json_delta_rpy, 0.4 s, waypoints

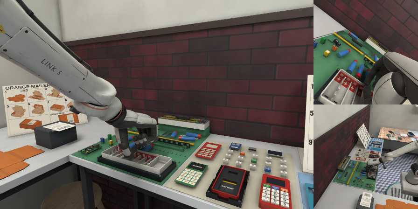R 581 124 15, 19 1 -98, 98 2 19, 0, tips 23 55 149, 26 80 157, 9 61 105, -14 57 94, -30 55 85. Base. Camera 97 -271 309, 83 53 -20, 53 -85 -3

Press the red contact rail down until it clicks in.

{"arm": {"position": {"x": -0.2, "y": -0.7, "z": 13.6}, "rotation": {"roll": 0.0, "pitch": 0.9, "yaw": 0.1}, "grip": 0.07, "thumb": {"thumb_x": 5.3, "thumb_y": -12.7, "thumb_z": 12.5}, "index": {"index_x": -1.0, "index_y": 3.8, "index_z": -0.9}, "middle": {"middle_x": -0.1, "middle_y": 0.2, "middle_z": -0.2}, "ring": {"ring_x": 0.0, "ring_y": 0.0, "ring_z": -0.3}, "little": {"little_x": 0.6, "little_y": 0.1, "little_z": -0.1}}, "base": {"forward": 0.7, "left": 0.0, "turn_left": 0.0}}
